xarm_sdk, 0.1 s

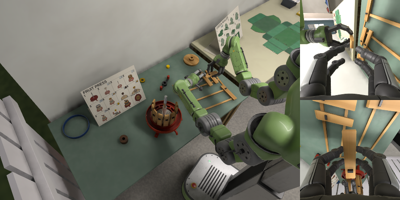R 466 -404 133, 11 32 -94, -97 24 -3, 25, tips 19 -21 146, 18 20 147, -18 20 146, -18 -20 146. L 504 -283 183, -9 -93 -37, 12 36 -93, 26, tips 19 21 147, 18 -21 147, -18 -21 147, -18 21 147. Base. Camera 201 627 1220, 35 -43 -83, -77 -63 0
right.set_servo_cartesian([465.8, -403.5, 133.5, -178.0, 19.9, -103.0])
right.set_gripper_position(167)
right.move_thumb(18.7, -20.6, 146.3)
right.move_index(18.4, 20.2, 146.6)
right.move_middle(-18.4, 20.3, 146.4)
right.move_ring(-18.4, -20.5, 146.2)
left.set_servo_cartesian([503.8, -282.6, 183.0, -111.7, 4.7, 172.7])
left.set_gripper_position(175)
left.move_thumb(18.7, 21.2, 146.8)
left.move_index(18.4, -20.7, 146.7)
left.move_middle(-18.4, -20.7, 146.6)
left.move_ring(-18.4, 20.8, 146.8)
base.move(0.0, 0.0, 0.0)

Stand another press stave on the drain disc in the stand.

right.set_servo_cartesian([474.6, -404.6, 141.0, -175.1, 20.8, -96.0])
right.set_gripper_position(68)
right.move_thumb(18.7, -6.9, 141.1)
right.move_index(18.4, -0.7, 138.4)
right.move_middle(-18.4, 1.2, 138.6)
right.move_ring(-18.4, 0.2, 138.1)
left.set_servo_cartesian([503.6, -298.0, 177.3, -111.0, 4.4, 173.3])
left.set_gripper_position(172)
left.move_thumb(18.7, 20.4, 146.7)
left.move_index(18.4, -20.6, 146.7)
left.move_middle(-18.4, -20.2, 146.9)
left.move_ring(-18.4, 21.1, 146.9)
